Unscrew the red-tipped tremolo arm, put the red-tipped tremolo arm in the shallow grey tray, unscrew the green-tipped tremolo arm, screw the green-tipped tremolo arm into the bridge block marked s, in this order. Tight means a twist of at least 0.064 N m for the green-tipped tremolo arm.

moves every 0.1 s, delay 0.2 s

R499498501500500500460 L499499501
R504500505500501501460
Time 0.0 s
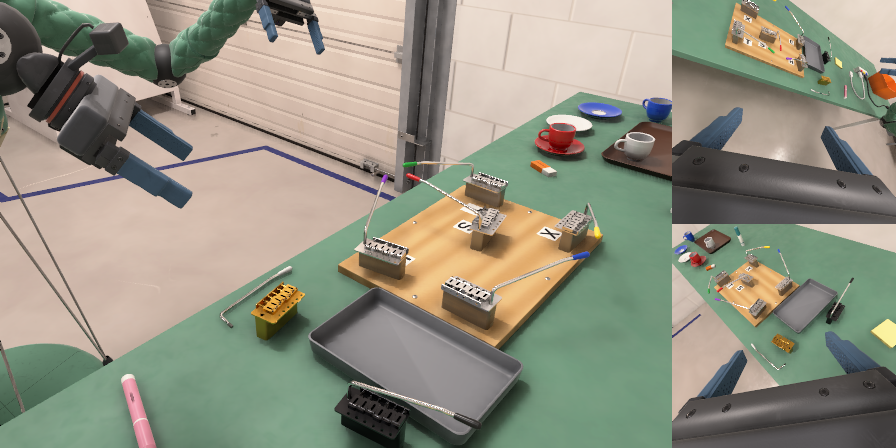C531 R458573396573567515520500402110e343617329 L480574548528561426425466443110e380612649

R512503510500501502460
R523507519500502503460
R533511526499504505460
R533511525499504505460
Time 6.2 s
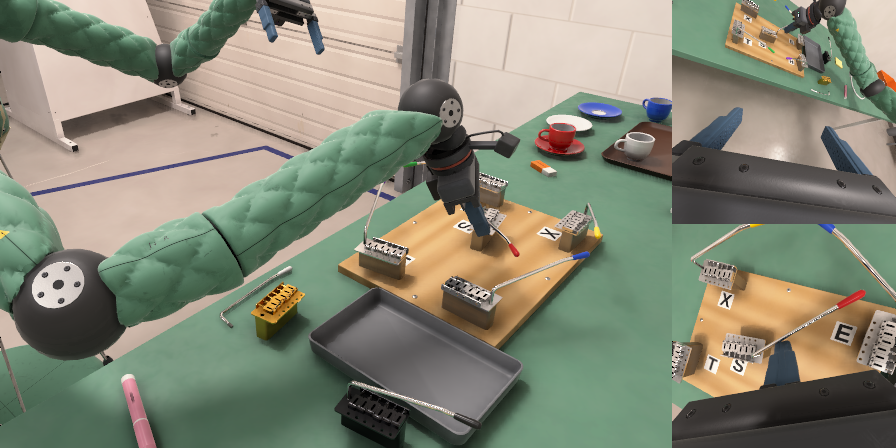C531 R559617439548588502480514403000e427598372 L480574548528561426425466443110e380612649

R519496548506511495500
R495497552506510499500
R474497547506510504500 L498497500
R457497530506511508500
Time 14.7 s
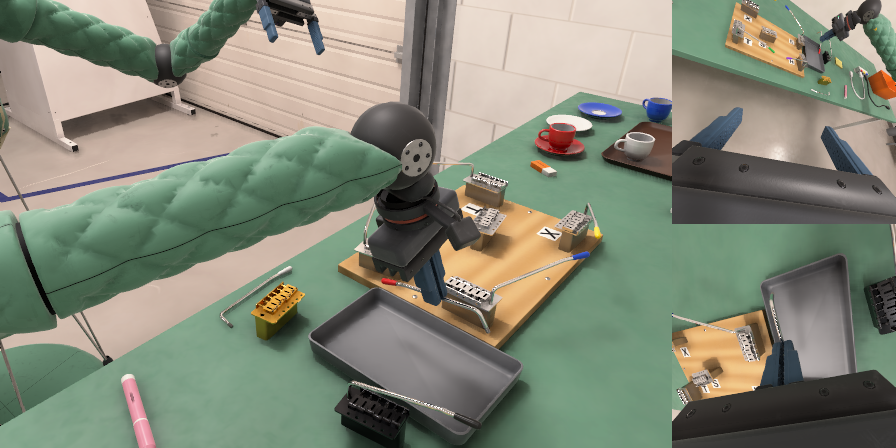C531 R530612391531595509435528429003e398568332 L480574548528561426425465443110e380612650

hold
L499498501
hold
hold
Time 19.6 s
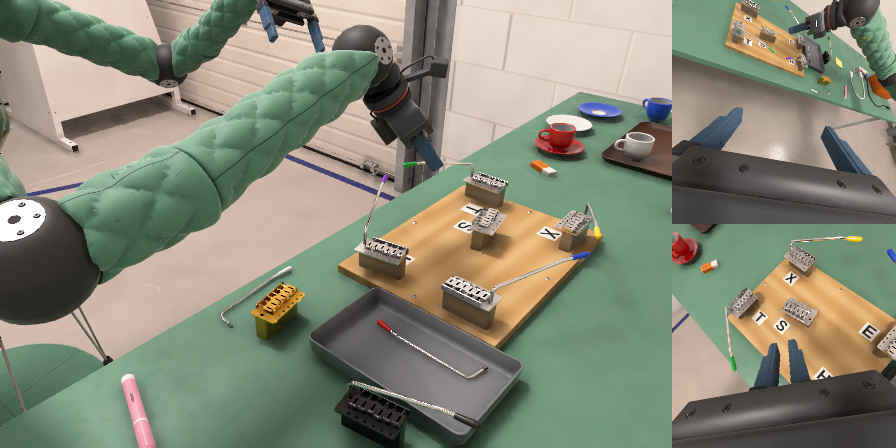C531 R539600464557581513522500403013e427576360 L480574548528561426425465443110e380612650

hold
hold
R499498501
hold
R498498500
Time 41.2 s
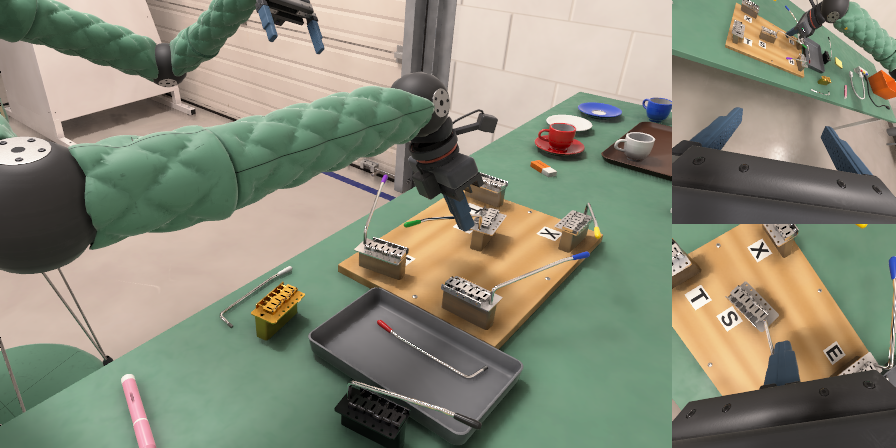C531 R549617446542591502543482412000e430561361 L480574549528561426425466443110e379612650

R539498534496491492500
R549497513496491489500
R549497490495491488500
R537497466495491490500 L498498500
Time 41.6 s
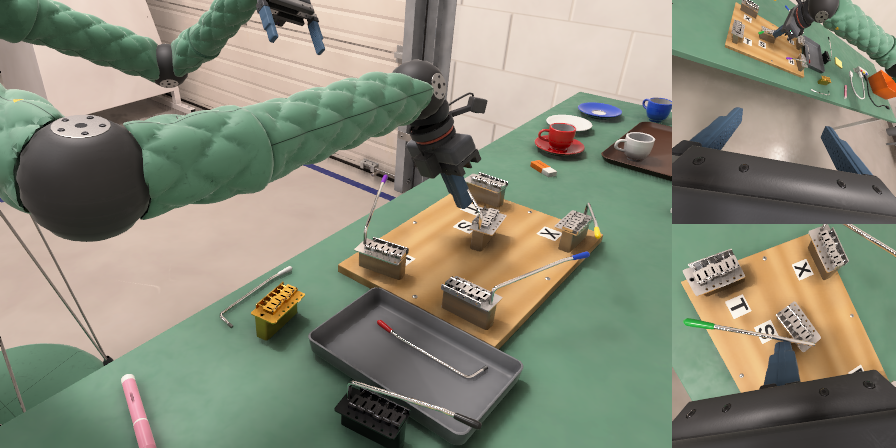C531 R556618463546589502553474420000e439561374 L480574548528561426425465443110e380612650

R520497455495491494500 L498498500
R497497451495492500500e488497480
R476498454495492505500
R458498469495491509500
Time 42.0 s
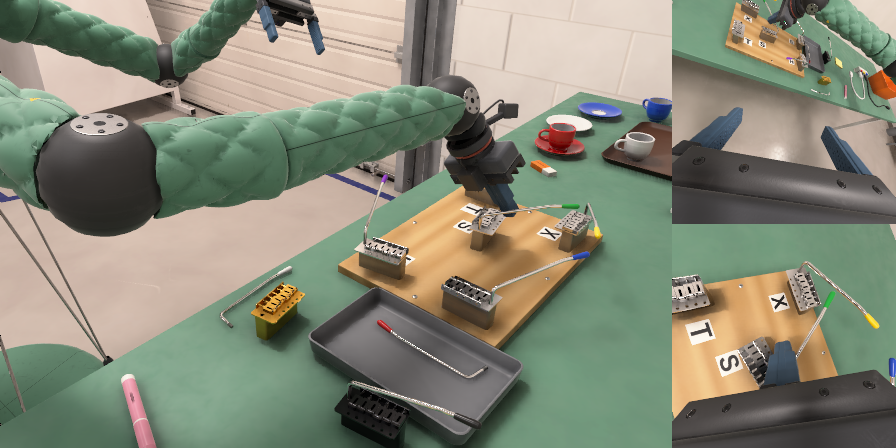C531 R572618453556583502560461430000e439561374 L480574549528561426425465443110e380612650

R447499489494491511500
R451498515495491510500
R461498535495491508500 L499499503
R480499547495491504500e519500526 L499499502
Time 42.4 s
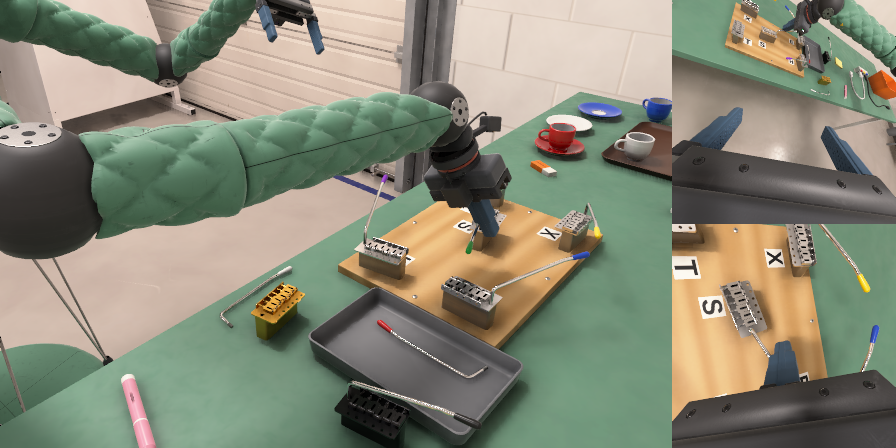C531 R557618440547588502572463441000e431558361 L479574548528561426425466443110e380612650

R500499551496491500500e526501537
R523499544496491495500e528504543
R541499533496491491500e527505544
R550497509496491489500 L499498500
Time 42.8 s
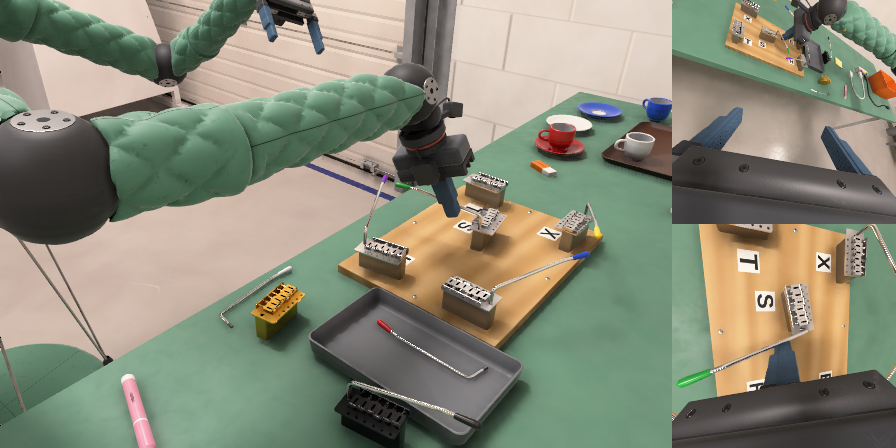C531 R548618457541591502581464454000e435557366 L480574549528561426425465443110e380612650

R548496486495491489500
R536496465495491491500
R517497454495492495500
R494497449495492500500
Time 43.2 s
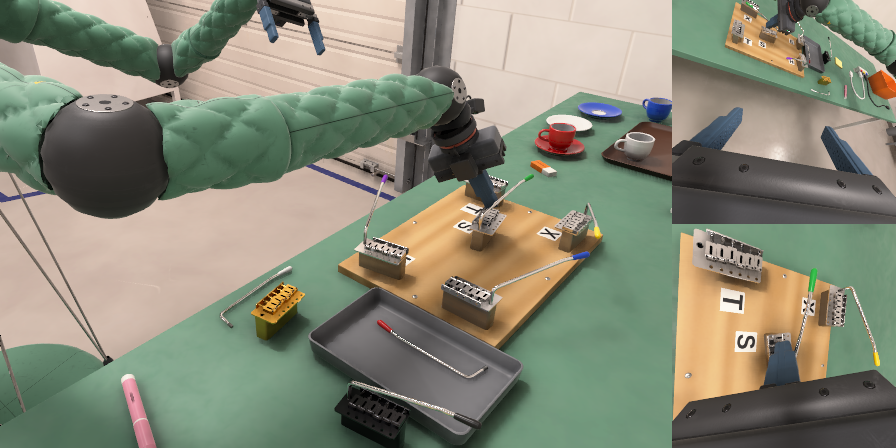C531 R568618461553585502581451468000e442557378 L480574548528561426425465443110e380612650

R474498454495491505500
R462498468495492508500
R460498487496494508500
R466499501496495507500e497495495 L499499502
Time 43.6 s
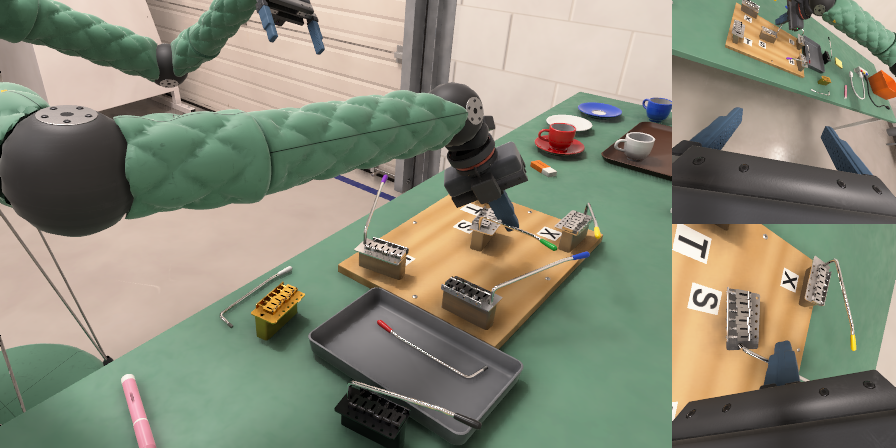C531 R567618442553585502584449482000e435556366 L480574548528561426425466443110e380612650

R476500506497496506500
R484498507498497504500
R487498506
R489498507500499502500
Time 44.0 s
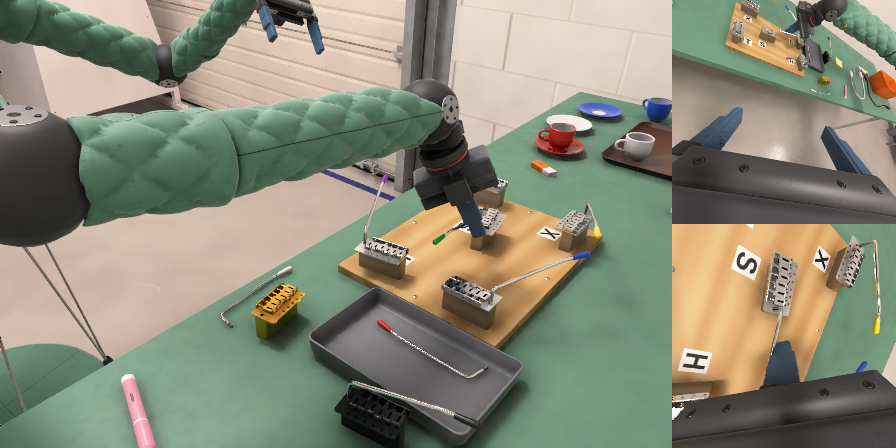C531 R554618440544590502589456492000e430554360 L480574549528561426425465443110e380612650

R491498507499498502500
R494498506
L499499501
hold
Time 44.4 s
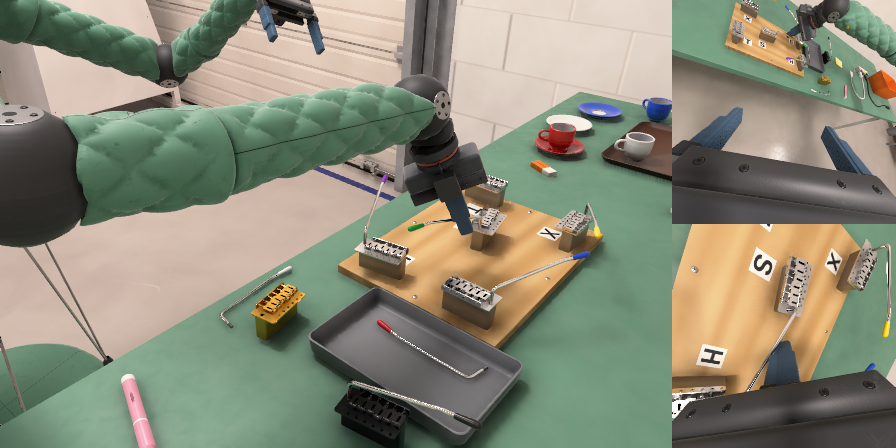C531 R550618442542591502591459494000e430553359 L480574548528561426425466443110e380612650

R496498502
R496497502 L498498501
R498495498
R498490494
R492476495
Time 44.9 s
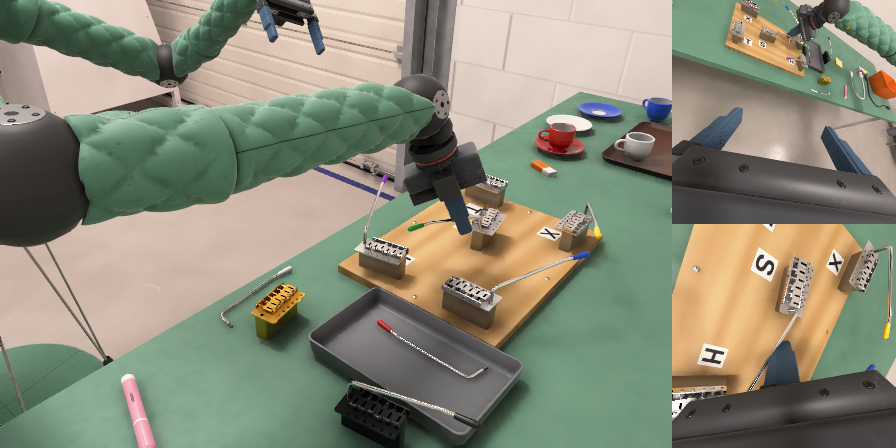C531 R550618442541591501591459495000e430553359 L480574548528561426425465443110e380612650

R486467498
R489474500 L499499501
hold
hold
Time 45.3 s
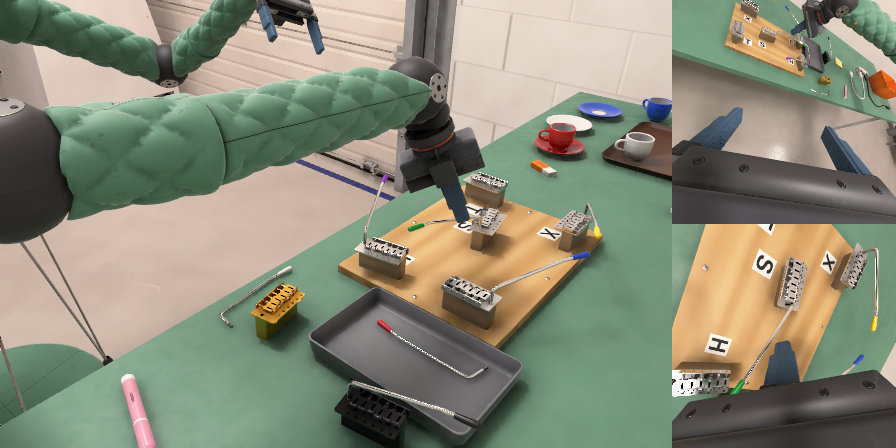C531 R547610440541591501591459495000e428550356 L479574548528561426425466443110e380612650

hold
hold
hold
R497497500
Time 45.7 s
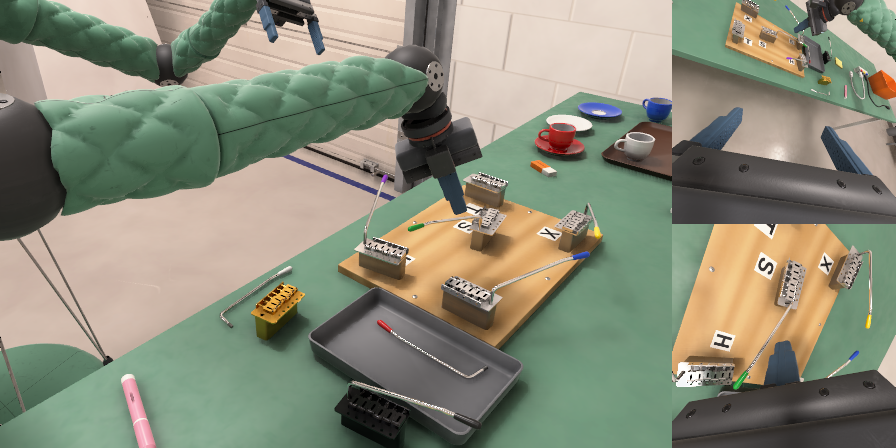C531 R546608440541591501591459495000e427550356 L480574548528561426425465443110e380612650

hold
hold
R499498501
hold
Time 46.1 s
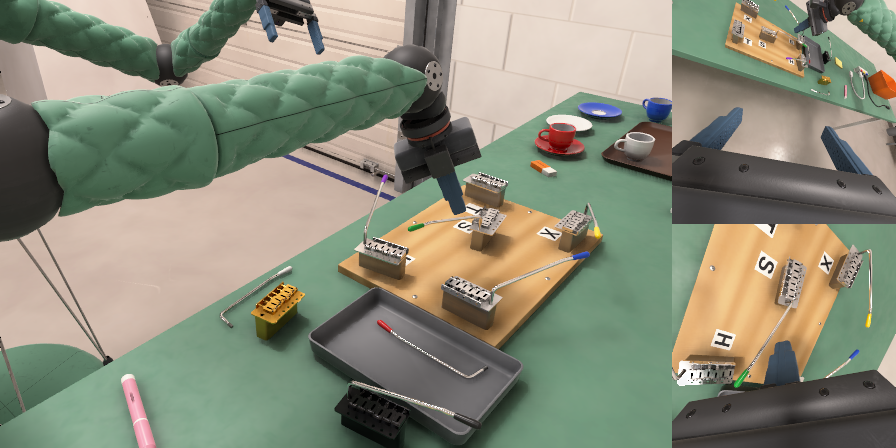C531 R546608440541591501591459495000e427550356 L480574548528561426425466443110e380612650

hold
R497486501500500500540
R493473501500500500540
R484461502500500499540
R472456502500500497540e492485491
R458460503500501496540
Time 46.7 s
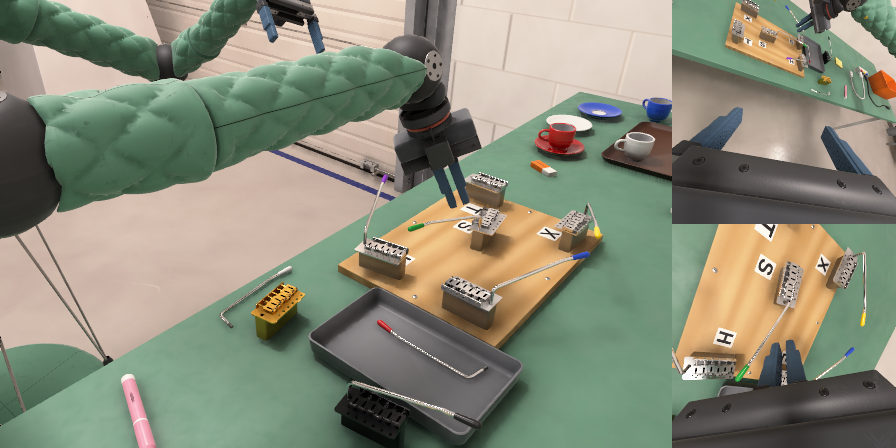C531 R545603440541591501591459495018e426548355 L480574548528561426425465443110e380612650

R449469504499501495500
R446476505499500495500 L499499500
R448478505499500495500
R457483504500500496500
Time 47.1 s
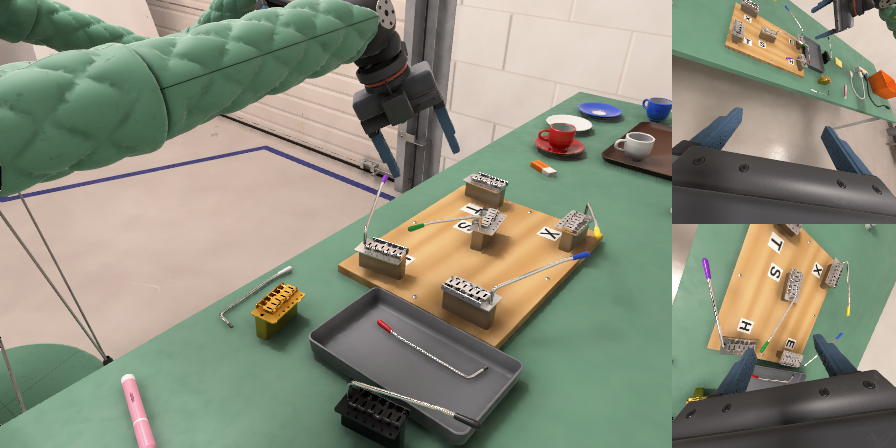C531 R529587441547589501588454494079e418543346 L479574549528561426425466443110e380612650

R469487503500500497500
R483493502 L499499502
hold
hold
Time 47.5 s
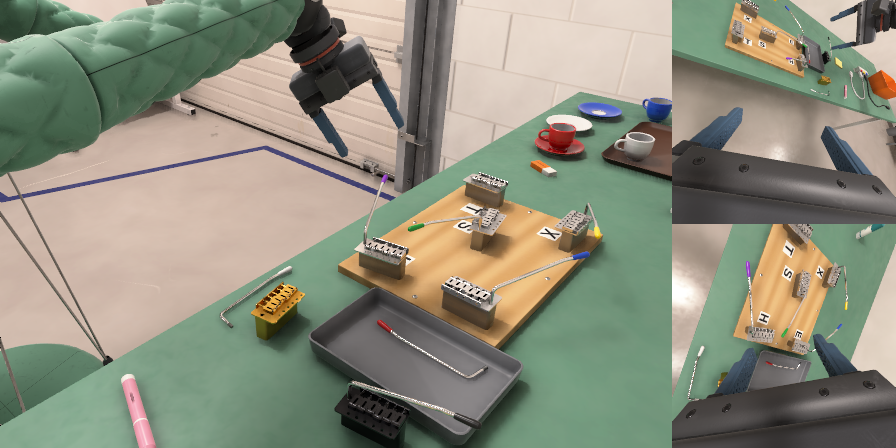C531 R511580442552585500585448495079e410542339 L480574548528561426425466443110e380612650

hold
L498498500
hold
hold
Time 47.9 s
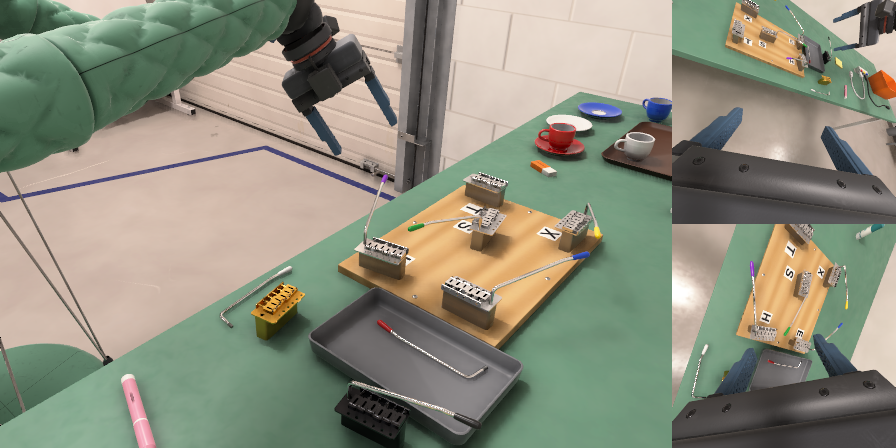C531 R510580442552585500585448495079e409542338 L480574548528561426425465443110e380612650

R499499502
hold
hold
hold
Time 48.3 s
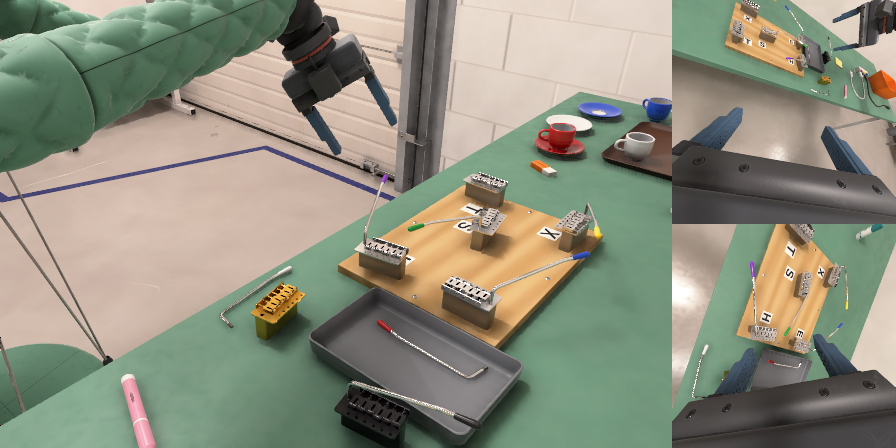C531 R510580443552585500585448495079e409542338 L480574548528561426425466443110e380612650

hold
hold
hold
hold
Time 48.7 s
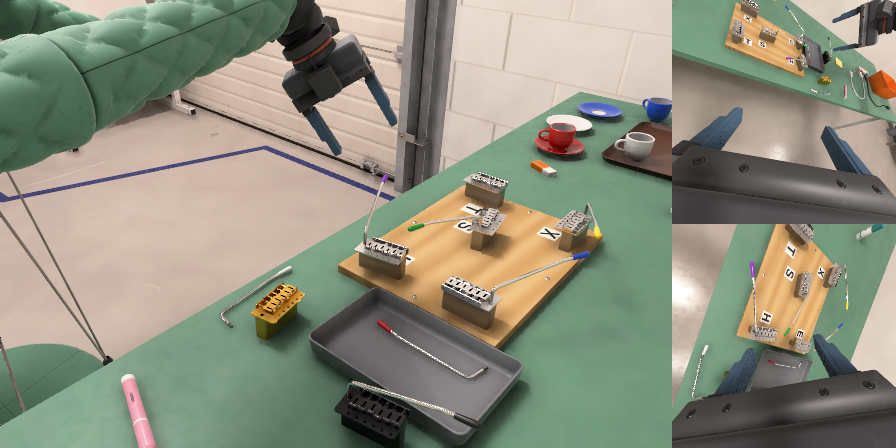C531 R510580443552585500585448495079e410542338 L480574548528561426425465443110e380612650

hold
hold
hold
hold
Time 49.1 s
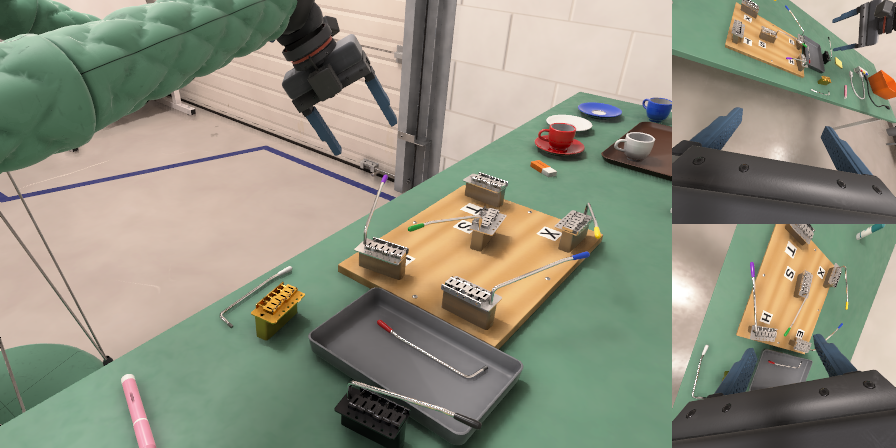C531 R510580443552585500585448495079e410542338 L480574548528561426425465443110e380612650

done
